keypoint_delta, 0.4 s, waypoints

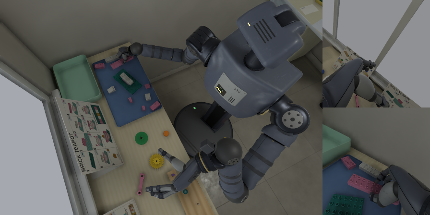R -266 1101 760, -28 94 -19, -54 0 84, 14, tips 15 26 124, 16 68 125, 7 44 64, -10 40 58, -21 41 52. L -17 618 31, -84 48 27, 29 -4 96, 96, tips 15 12 123, 21 -106 124, 4 -106 125, -13 -107 122, -28 -104 102. Base. Camera 1160, 0 93 36, 100 0 0

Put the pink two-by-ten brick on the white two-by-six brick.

R494479496514499499520499467t501515496i501487497m500501498r500500500l500500500 L500500500 B500500500
